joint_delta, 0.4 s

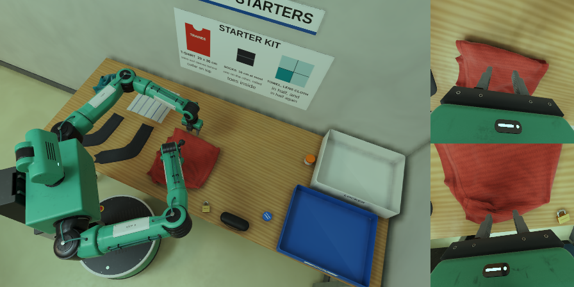R joints 100 9 -106 98 98 -73 35, 512 65 953, 0 2 -100, 77 -63 -1, 47. L joints 93 41 -99 86 92 -82 95, 669 253 950, 1 0 -100, 77 -64 1, 46. Torso joints 636. Base. Camera 508 -555 2303, 17 45 -88, 95 -30 3

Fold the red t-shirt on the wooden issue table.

R509433525529505492593499 L521618493618499488499505 T496 B500500500
